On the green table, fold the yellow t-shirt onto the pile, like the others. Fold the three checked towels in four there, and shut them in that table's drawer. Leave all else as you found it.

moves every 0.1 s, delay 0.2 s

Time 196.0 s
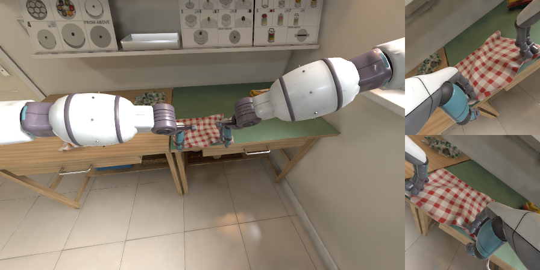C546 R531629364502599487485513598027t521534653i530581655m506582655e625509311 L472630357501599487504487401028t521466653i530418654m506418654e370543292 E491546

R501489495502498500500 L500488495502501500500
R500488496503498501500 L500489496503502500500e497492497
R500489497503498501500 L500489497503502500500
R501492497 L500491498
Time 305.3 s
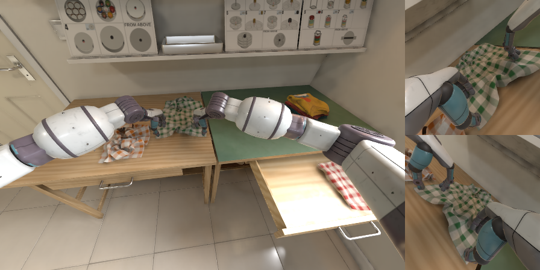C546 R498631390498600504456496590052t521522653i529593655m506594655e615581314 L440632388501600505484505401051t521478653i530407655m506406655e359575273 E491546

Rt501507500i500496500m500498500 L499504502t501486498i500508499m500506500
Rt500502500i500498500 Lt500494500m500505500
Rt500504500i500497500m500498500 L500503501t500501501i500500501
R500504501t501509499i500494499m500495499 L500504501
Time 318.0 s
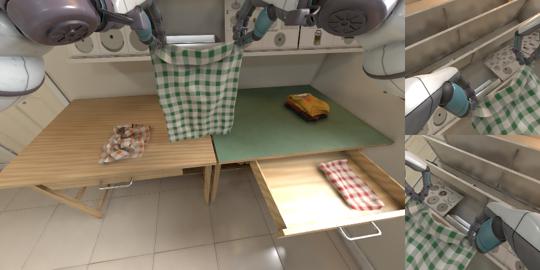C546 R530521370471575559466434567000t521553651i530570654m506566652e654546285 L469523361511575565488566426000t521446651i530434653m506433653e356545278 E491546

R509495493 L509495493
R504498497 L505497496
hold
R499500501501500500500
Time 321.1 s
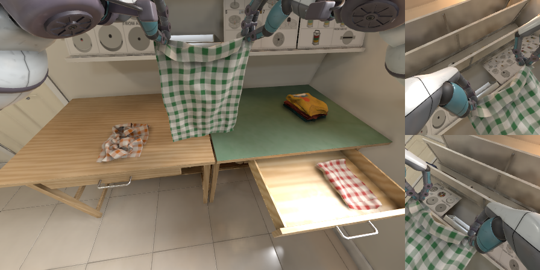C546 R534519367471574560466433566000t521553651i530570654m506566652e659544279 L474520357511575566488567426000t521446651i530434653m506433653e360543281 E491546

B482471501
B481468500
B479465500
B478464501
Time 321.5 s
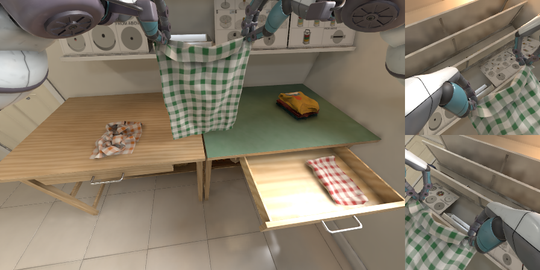C546 R534519367471574560466433566000t521553651i530570654m506566652e659544279 L474520357511575566488567426000t521446651i530434653m506433653e360543281 E491546

B478463501
B478463501
B478464500
B479466500
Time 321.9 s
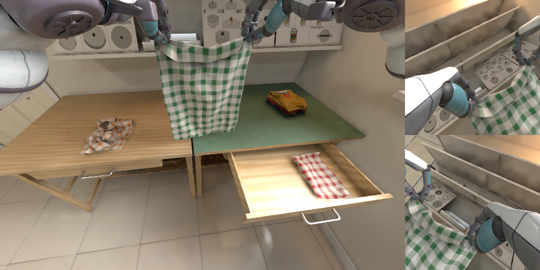C546 R534519367470574560466433566000t521553651i530570654m506566652e658544279 L474520357511575566488567426000t521446651i530434653m506433653e359543282 E491546

B481468501
B483470501
B484473500
B486477500
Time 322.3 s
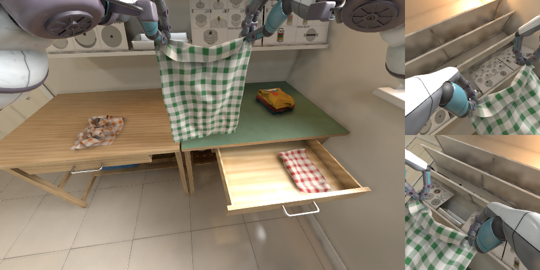C546 R534519367470574560467433566000t521553651i530570654m506566652e658544279 L474520357511575566488567426000t521446651i530434653m506433653e359543282 E491546

B489482501
B492487501
L497501501 B495491500
hold
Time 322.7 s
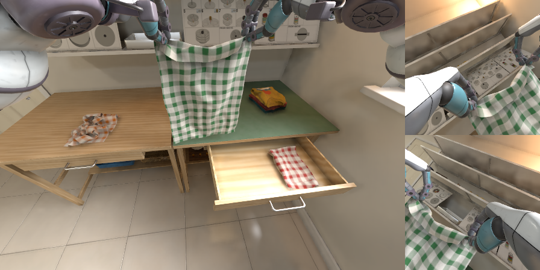C546 R534519367470574560467433566000t521553651i530570654m506566652e658544279 L473520357511575566488567426000t521446651i530434653m506433653e359543282 E491546

hold
hold
hold
hold
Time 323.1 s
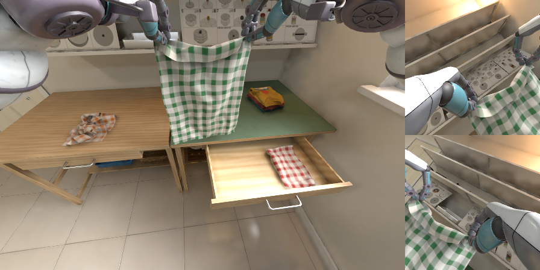C546 R534519367470574560467433566000t521553651i530570654m506566652e658544279 L473520357511575566488567426000t521446651i530434653m506433653e359543282 E491546

hold
hold
hold
hold
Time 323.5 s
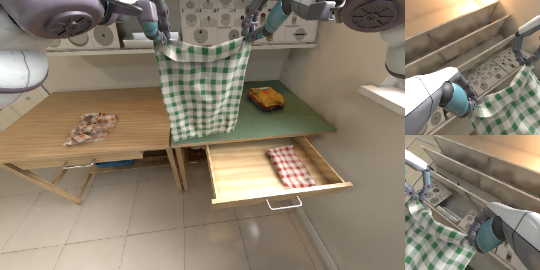C546 R534519367470574560466433566000t521553651i530570654m506566652e658544279 L473520357511575566488567426000t521446651i530434653m506433653e359543282 E491546

hold
hold
hold
hold
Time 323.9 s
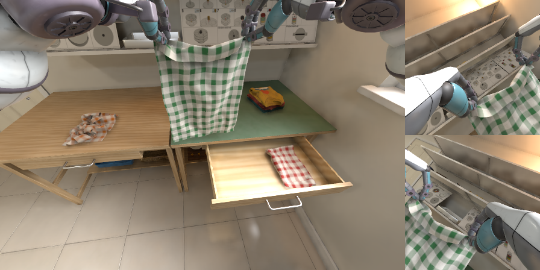C546 R534519367470574560466433566000t521553651i530570654m506566652e658544279 L473520357511575566488567426000t521446651i530434653m506433653e359543282 E491546

hold
hold
hold
hold
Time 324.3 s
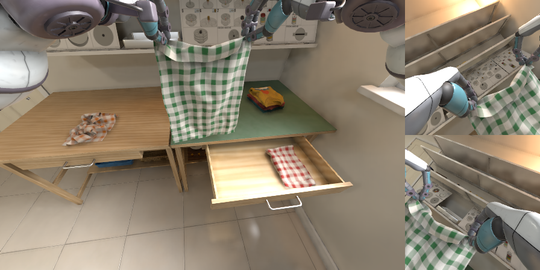C546 R534519367470574560466433566000t521553651i530570654m506566652e658544279 L473520357511575566488567426000t521446651i530434653m506433653e359543282 E491546

hold
hold
hold
hold
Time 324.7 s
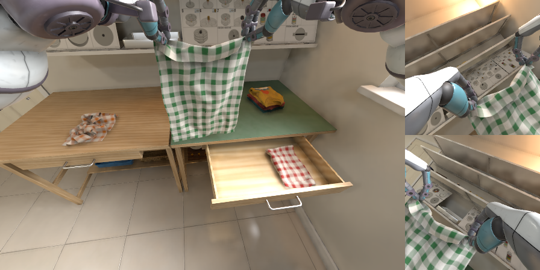C546 R534519367470574560466433566000t521553651i530570654m506566652e658544279 L473520357511575566488567426000t521446651i530434653m506433653e359543282 E491546

hold
hold
hold
hold
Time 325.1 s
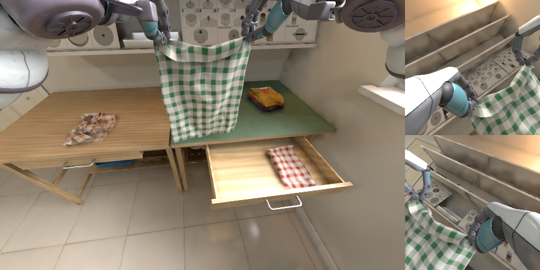C546 R534519367470574560466433566000t521553651i530570654m506566652e658544279 L473520357511575566488567426000t521446651i530434653m506433653e359543282 E491546

hold
hold
hold
hold
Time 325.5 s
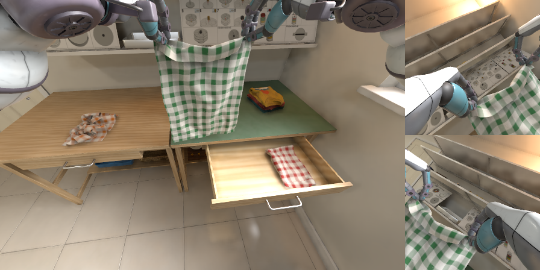C546 R534519367470574560466433566000t521553651i530570654m506566652e658544279 L473520357511575566488567426000t521446651i530434653m506433653e359543282 E491546

R502505494 L501505494
R503509488 L502510489
R503511487 L502512487
R503512489500501500500 L502512489500501500500
R502514493 L501514494
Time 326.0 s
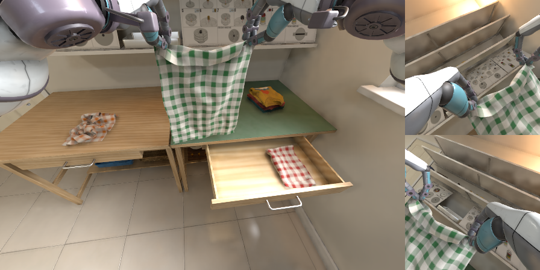C546 R535522363470574560466433566000t521553651i530570654m506566652e660544276 L474523354511575566488567426000t521446651i530434653m506433653e359544281 E491546

R501515497499500500500 L501516498
R501518500 L500519501500500500500e497508495
R500520501 L500520501
R500518502 L500518502
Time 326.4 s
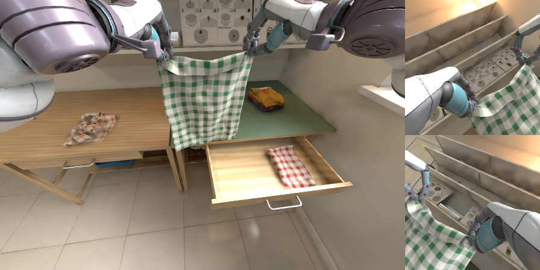C546 R536528361471574560467433567000t521553651i530570654m506566652e662545272 L474529352512574566487567427000t521446651i530434653m506433653e358548279 E491546

R500516504 L500516503
R500510507 L500510506
R499505509 L499505510
R498502514 L498501514
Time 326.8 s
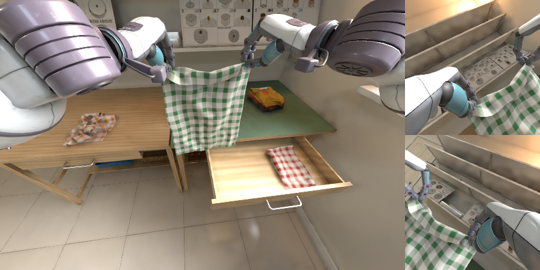C546 R536536362471575560467433567000t521553651i530570654m506566652e663547270 L474537353511574566487567427000t521446651i530434653m506433653e357552278 E491546

R498501518 L498501518
R497501523 L497501523e503500503
R497501526e491504516 L497502526499500500500e502499503
R496501528499500500500e490503517 L497501528e504500505
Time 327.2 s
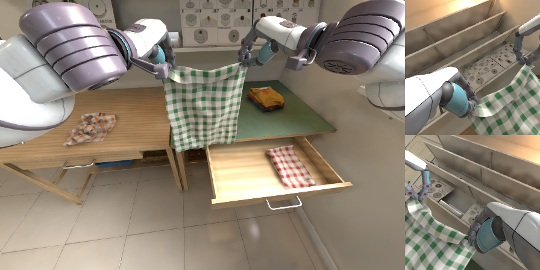C546 R535536369471575560467433567000t521553651i530570654m506566652e661549273 L474537360511575566487567427000t521446651i530434653m506433653e358554278 E491546

R497501528 L496500529e503501504
R497503527 L496502527500500500500
R497503526500500500500 L497503525
R497504525 L497504525499500500500
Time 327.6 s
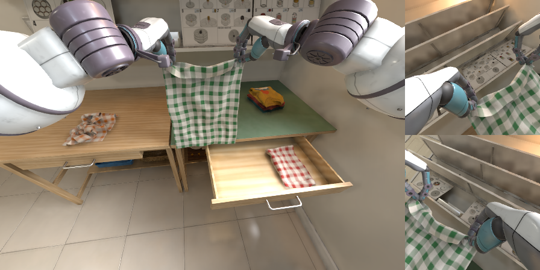C546 R534537381471576559467434568000t521553651i530570654m506566652e657551281 L472538372511576565487566426000t521446651i530434653m506433653e359554280 E491546

R497506525499501499500 L497506525
R497508525 L497508525e504503504
R497510525499500500500 L496510525499500500500
R497511526499500500500 L496511526
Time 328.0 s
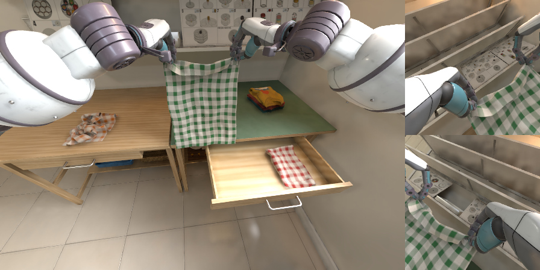C546 R532539392472577558466436569000t521553651i530570654m506566652e652554287 L471540383511577563487564425000t521446651i530434653m506433653e362555283 E491546

R497512526499500499500 L497512526499500500500
R497514526499500499500e490503512 L497513526499500500500
R497514526499500499500 L497514526498500500500e506502506
R496514525499500499500 L497514525e508502507
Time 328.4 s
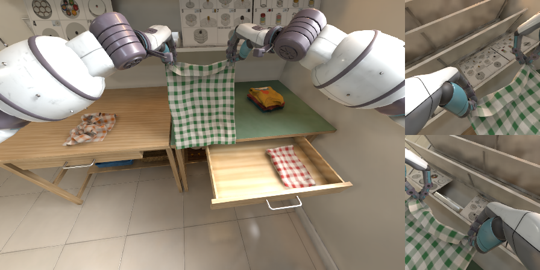C546 R531544403472578556465438570000t521553651i530570654m506566652e647557293 L469545395511578562487563423000t521446651i530434653m506433653e364557285 E491546

R497513523498500500500 L497512523499500500500e507503506
R499509515 L498509514
L499502505
R500499499
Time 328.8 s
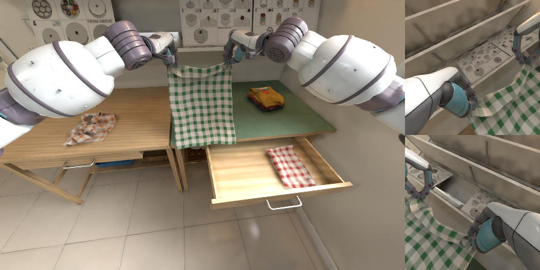C546 R530551414473580554465440572000t521553651i530570654m506566652e642558299 L468551405510580559486560421000t521446651i530434653m506433653e368558288 E491546

R500498498501501500500
hold
L500501501
hold
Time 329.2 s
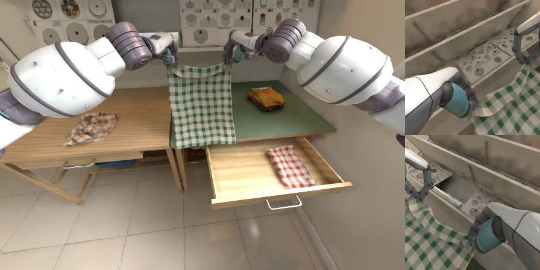C546 R530550414473579555465439571000t521553651i530570654m506566652e642558299 L468551405511579560487561422000t521446651i530434653m506433653e368558289 E491546

hold
hold
hold
hold
R500500500
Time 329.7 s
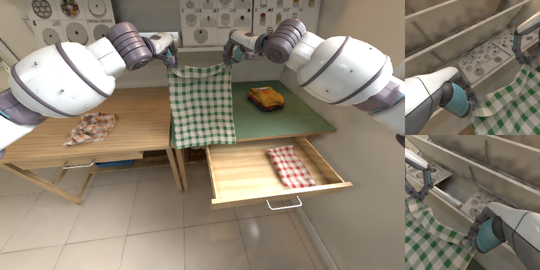C546 R530550414473579555465439571000t521553651i530570654m506566652e642558299 L468552405511580560487561422000t521446651i530434653m506433653e368559288 E491546

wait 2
R499506511499499499500 L499505510499500501500
R497512521498499499500 L498511521498500501500
R497516527498500499500 L498515527498500500500
R497517527498500499500 L498516526498500500500e509501508
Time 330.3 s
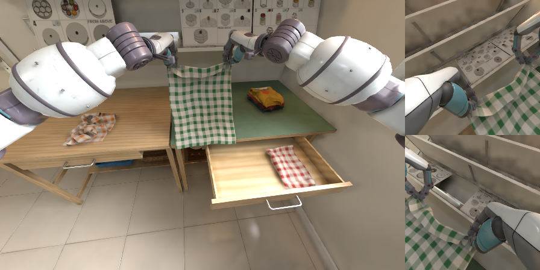C546 R530551416473580554465440572000t521553651i530570654m506566652e641559301 L468552407510580559486560421000t521446651i530434653m506433653e369559290 E491546

R497516524498500499500 L497515524498500501500
R497514522498500499500 L497514522498500501500
R497515522498500499500 L498516522498500500500
R497516523498500498500 L497516523498500500500
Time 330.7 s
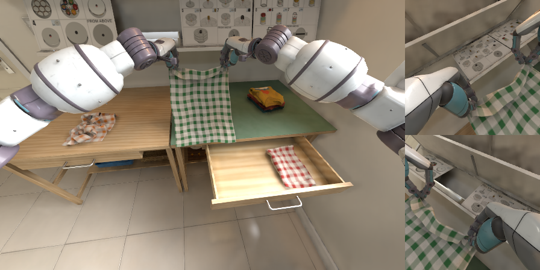C546 R528558426474582551463443574000t521553651i530570654m506566652e635560305 L467559418509582556486557419000t521446651i530434653m506433653e373559293 E491546

R497517522 L497516523498500500500
R497516522499501499500e487501510 L497516522498500500500e510499508
R498516520498501499500 L498516520498500500500
R498515519498500499500 L498514519498500501500
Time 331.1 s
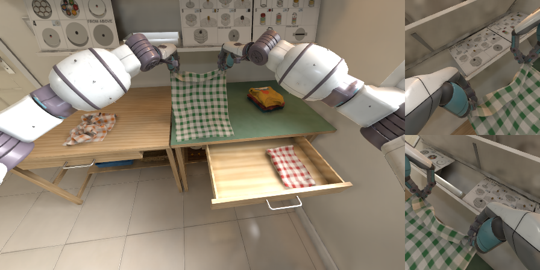C546 R527565436476584548462446575000t521553651i530570654m506566652e629562310 L466566428509584553485554417000t521446651i530434653m506433653e378561296 E491546

R497515519498500499500 L497515519
R497514519 L497514519499500500500
R497515518499500499500 L498515518498500500500
R498515517499500499500 L498514517
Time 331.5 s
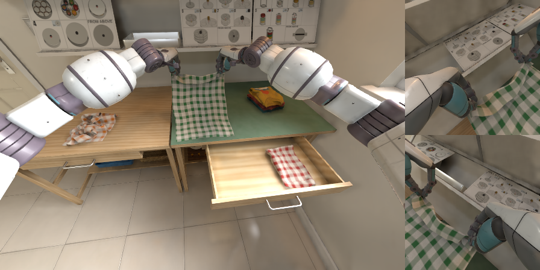C546 R526572445477586545462449577000t521553651i530570654m506566652e622562315 L465573436508586550485551415000t521446651i530434653m506433653e383561300 E491546

R498513516499500499500 L499514516499499500500
R499514516499500499500 L497514516499499501500e511498508
R498513515498500499500 L498513516499500501500
R498513515 L498512515499500500500
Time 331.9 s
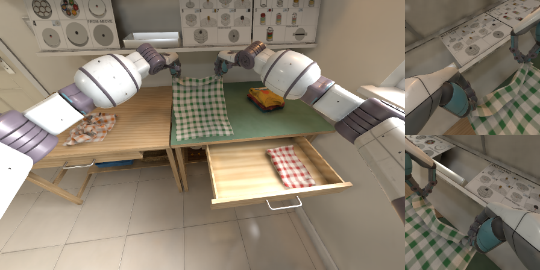C546 R525578453479587544461451578000t521553651i530570654m506566652e616563319 L464579444508587548485548414000t521446651i530434653m506433653e388562303 E491546

R497513514499501500500 L498513514499500500500
R498514514499501499500 L498512514499500500500
R498512513499500499500 L498512514499500500500
R499512513e488498507 L499511513499500500500
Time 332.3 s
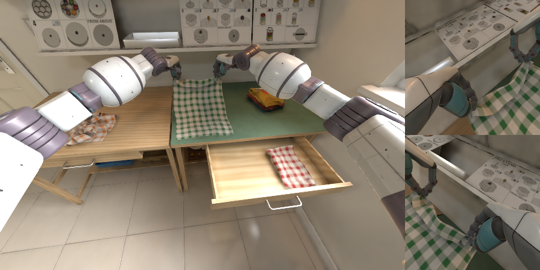C546 R524584459479589541461454579000t521553651i530570654m506566652e610564322 L463585450508589546485546413000t521446651i530434653m506433653e393561306 E491546

R499512512499500499500 L499511512499500501500
R498511512 L498511512499499501500
R498511512499500500500 L499511512499499500500
R498512511499500499500 L498511512499500500500
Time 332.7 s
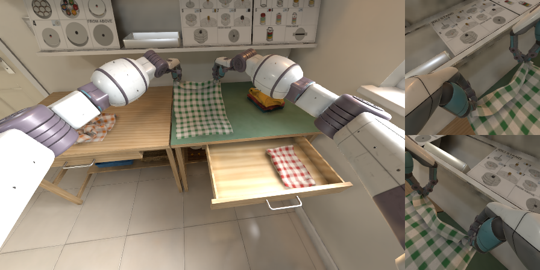C546 R524589465480590540460456580000t521553651i530570654m506566652e604564325 L462590456507590544484544412000t521446651i530434653m506433653e398561309 E491546

R499512511499500499500 L498511511499500500500
R498510510 L499510510
R500506507 L499506506
R500502502500501500500 L500502502500500501500
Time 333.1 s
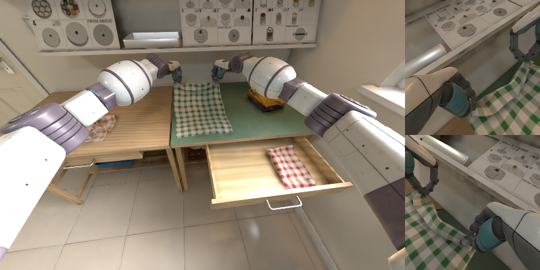C546 R523594470481591538459457581000t521553651i530570654m506566652e598564328 L462595461507590542485543411000t521446651i530434653m506433653e404562311 E491546

hold
hold
hold
hold
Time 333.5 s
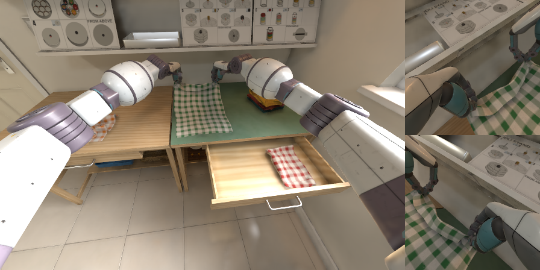C546 R523596471481591538460458581000t521553651i530570654m506566652e596565328 L462597463507591542484542411000t521446651i530434653m506433653e406562312 E491546

hold
hold
R501497494499500499500 L501498494499500500500
R502496488 L502497487498500500500e488497495
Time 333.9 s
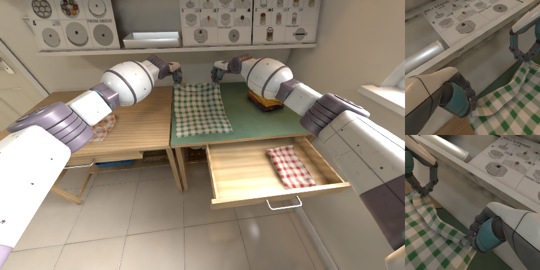C546 R523596471481591538460458581000t521553651i530570654m506566652e596565328 L461597463507591542484542411000t521446651i530434653m506433653e406562312 E491546

R503495484499500499500 L502496484498500500500
R503496483498500499500t502509497 L502495484498500500500
R503496484497500499500 L502497483498500500500
R503497484 L503498483497500500500
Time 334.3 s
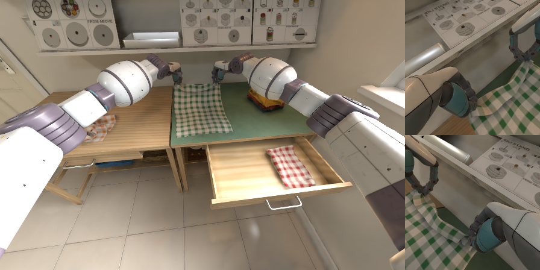C546 R524595467483591537459459582000t521553651i530570654m506566652e600565327 L462596458507591540484541410000t521446651i530434653m506433653e402561311 E491546

R502498482497500499500m500499500e515496494 L502499482497500500500
R503498480497500499500e517494493 L503498481497501500500
R504498479497500499500e516497493 L502499479496501501500
R504499478496499499500 L503499478496500501500
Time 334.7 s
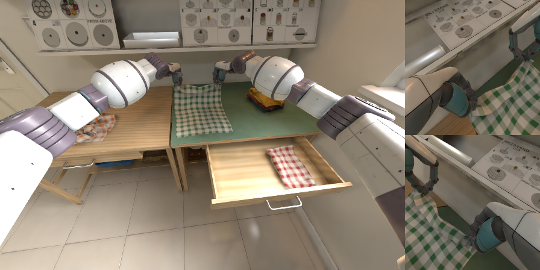C546 R525594458484593533459463583000t521553651i530570654m506565652e607564324 L463595449506593537485537409000t521446651i530434653m506433653e396562308 E491546

R502501478496499498500t502510497 L504501477496500500500e487497493
R503501477496500498500 L503503477495500500500
R503503475496500498500i499490497 L503504476495500501500
R504506475495500498500m500499500 L503506474495500501500
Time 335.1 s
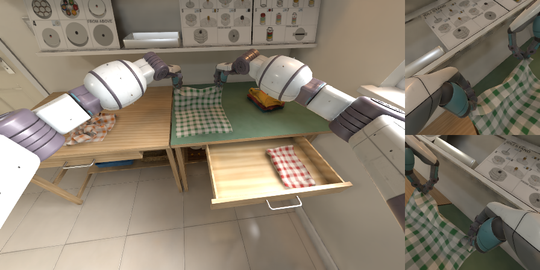C546 R526594449486595529458468585000t521553651i530570654m506565652e614563320 L464595440506595532484533407000t521446651i530434653m506433653e390562305 E491546

R503507474495500498500i499489496 L503507474494500501500
R503507474495500498500t502510496i499489496m500498500 L503507474494500501500e490498494
R503507474495500498500t502511496e512496493 L503507475494501501500e490497494
R503508475494500498500e511495493 L504508475494501501500e491499494
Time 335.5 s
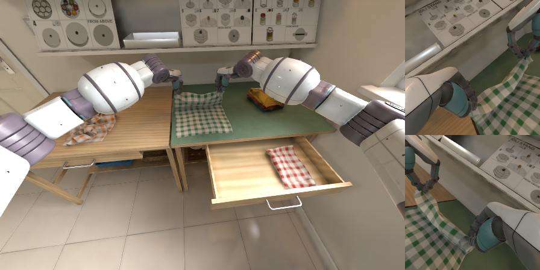C546 R528597437489597523457474587000t521553651i530570655m506565653e620563317 L465598428504597525484525405000t521446651i530434653m506433653e386562302 E491546

R503508476494499497500 L503510475494500501500e493500495
R503510476494499497500 L503511476494500501500
R504511477495500498500i500488496 L503511478494500501500
R503511478495500498500 L503511479494500500500
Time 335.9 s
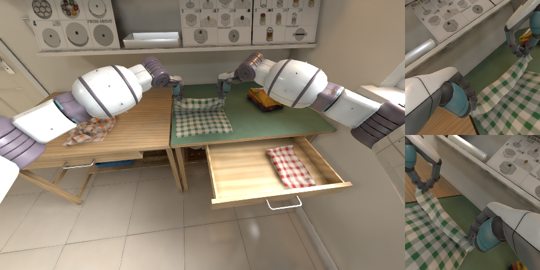C546 R529600426493598516456483588000t520553651i529570655m506564653e625562313 L467602417503598518483518403000t521446651i530434653m506433653e381562299 E491546

R503511480495500498500 L503511480494500501500
R503512481495500497500m500498499 L503511481495500501500
R502512482495500498500 L503511482495500501500
R502510484495500498500 L502511483495500501500e497499498
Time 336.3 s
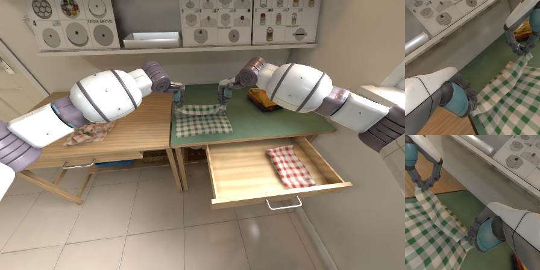C546 R531605416496599509456490589000t520553651i530569655m506564653e629563310 L468606407502599510483510402000t521446651i530434653m506433653e379564297 E491546

R502510485496500498500 L502510485495500500500
R502510486496500498500 L502510486496500500500
R502510487496500498500e503498498 L501511487496500501500
R501509488496500498500e503497498 L501510488496500501500
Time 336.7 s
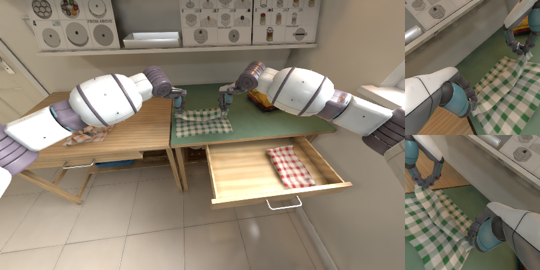C546 R532610409499600503456497590000t520553651i530569655m506564653e631564308 L469611400501600504483504401000t521446651i530434653m506433653e378564295 E491546

R501509488497500498500 L501510488496500501500
R501510489497500499500 L501509489496500501500
R501506493 L501506494
hold
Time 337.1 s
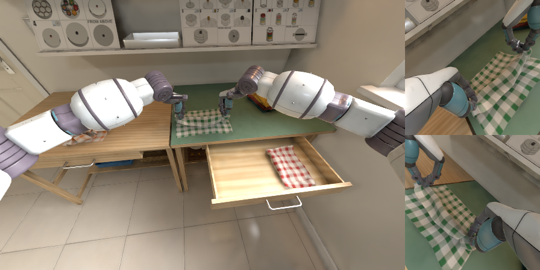C546 R532615403502600498456502590000t520553651i530569655m506564653e632563307 L470616394500600498483498401000t521446651i530434653m506433653e377566294 E491546

hold
hold
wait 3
R500504500 L500503499
R500507499501500500500 L500507498501500499500
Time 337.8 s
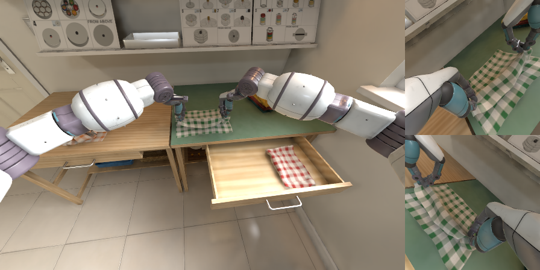C546 R533616402501600497456503590000t520553651i530569655m506564653e632564307 L470617393499600497483497401000t521446651i530434653m506433653e377566294 E491546

R500509498502499501500 L500510498502501499500
R500510498 L499511498502501500500
R500512498502500501500 L500512498502500500500
R501513498502500501500 L500513498503500500500
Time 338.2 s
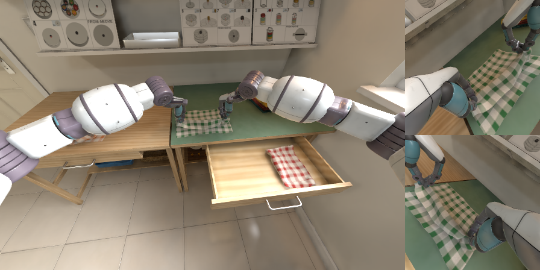C546 R533619402501600499455502589000t520553651i530569655m506564653e633565306 L470620393500600498482498402000t521446651i530434653m506433653e376568293 E491546

R501514499502500501500 L500514499503500499500e497506496
R500513499502500501500 L499514499
R500512500502500501500 L499513499502500500500
R501511500502500501500e502502497 L499512500502500500500
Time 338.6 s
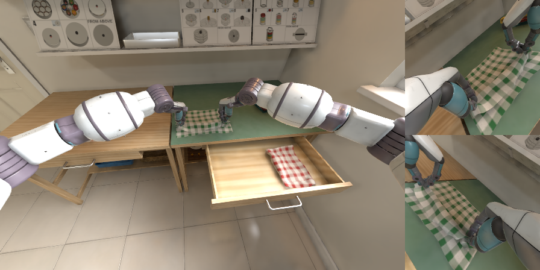C546 R533624401499600501455499589000t520553651i530569655m506564653e634568304 L470625392501600502482502402000t521446651i530434653m506433653e375571291 E491546

R500510500502500501500 L500510500
R500508500 L500508500501500500500
R500506499 L500506499501500500500
hold
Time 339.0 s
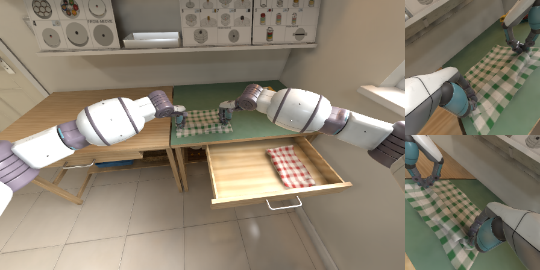C546 R533629401498600504455496589000t520553651i530569655m506564653e635570303 L470630392501600504482504402000t521446651i530434653m506433653e375574290 E491546

hold
hold
R500497501499500500500
R500494503498501499500
R500493504497501498500
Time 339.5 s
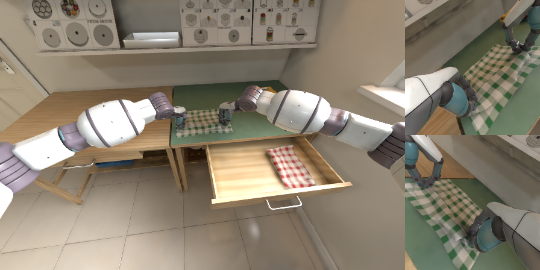C546 R533630401498600504455495589000t520553651i530569655m506564653e635570302 L470631392501600505482505402000t521446651i530434653m506433653e375575290 E491546

R500494505
R500496507499500499500
R500499509499500500500
R499500511
